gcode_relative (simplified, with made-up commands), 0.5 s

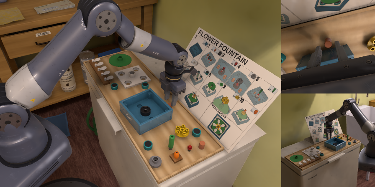R 557 -275 61, -1 0 -100, -42 -91 0, 36. Base. Camera -121 -560 746, 63 40 -67, 54 -84 0

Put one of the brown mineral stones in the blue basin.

G91 G1 X0.3 Y0.6 Z-17.8
